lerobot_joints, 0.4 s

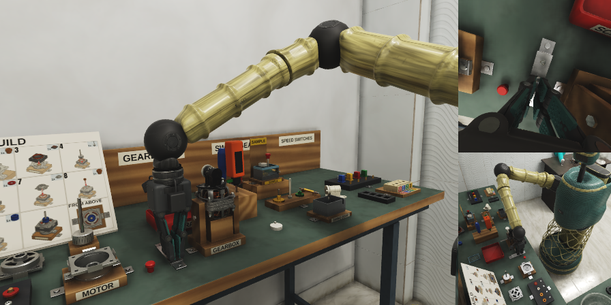R joints 115 18 58 106 109 62 87, 672 55 28, 0 0 -100, -19 -98 0, 8. Torso joints 509. Base. Camera 156 366 315, 72 -68 -14, -69 -72 -3
{"j1.pos": 115.1, "j2.pos": 18.2, "j3.pos": 57.8, "j4.pos": 105.7, "j5.pos": 109.1, "j6.pos": 62.2, "j7.pos": 87.1, "grip.pos": 7, "t1.pos": 509.3, "forward.pos": 0.0, "left.pos": 0.0, "turn_left.pos": 0.0}

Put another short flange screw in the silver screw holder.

{"j1.pos": 114.6, "j2.pos": 18.2, "j3.pos": 57.9, "j4.pos": 105.2, "j5.pos": 109.5, "j6.pos": 62.3, "j7.pos": 86.5, "grip.pos": 0, "t1.pos": 509.3, "forward.pos": 0.0, "left.pos": 0.0, "turn_left.pos": 0.0}
